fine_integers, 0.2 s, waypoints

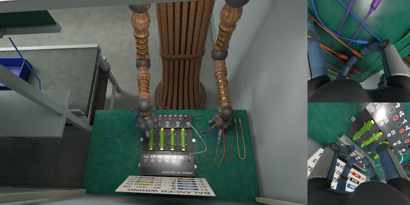R 616 -229 241, 24 0 -97, -1 100 0, 40, tips 0 -30 179, 30 0 179, 0 29 179, -29 0 179. L 504 271 0, 0 0 -100, -8 -100 0, 21, tips 0 20 163, 146 0 158, 1 -20 163, -146 0 157. Base. Camera 934 -63 1466, -39 -11 -92, -4 99 -10
61595,-22854,24122,-83,28951,24,3995,0,-3006,17906,2985,20,17874,17,2949,17874,-2930,21,17897,50422,27132,44,31346,-1316,16,2085,0,2010,16291,14561,-1,15799,55,-2034,16280,-14615,-1,15749,0,0,0

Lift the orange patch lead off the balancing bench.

61590,-22853,24124,-84,28953,19,3980,0,-3009,17905,2944,20,17940,17,2984,17888,-2957,21,17929,50196,27131,-215,31344,-1317,1,2104,0,1978,16299,14639,-1,15767,44,-2082,16305,-14521,-1,15752,-8,15,4
